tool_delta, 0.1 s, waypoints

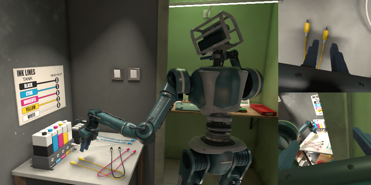R 478 6 1373, -97 14 -21, -21 0 98, 110. L -299 497 976, -32 95 4, 44 11 89, 24. Base. Camera 570, 0 18 98, 100 -1 0

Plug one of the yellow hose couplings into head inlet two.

R500500500 L500499516500499500500 B500500500
